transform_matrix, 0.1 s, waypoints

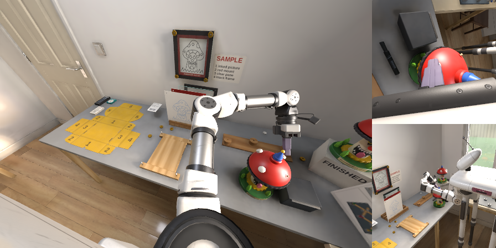R 669 -284 975, -58 -25 -77, -81 8 58, 0. Base. Head 18 43. Camera 249 26 1416, 70 23 -68, 31 -95 0
matrix: 0.082 -0.810 -0.580 0.669 -0.964 0.084 -0.253 -0.284 0.254 0.580 -0.774 0.975; gripper: 0.000
base: 0.000 0.000 0.000
head: 0.313 0.745

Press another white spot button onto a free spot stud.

matrix: 0.091 -0.807 -0.583 0.662 -0.963 0.077 -0.257 -0.279 0.252 0.585 -0.771 0.967
head: 0.310 0.745
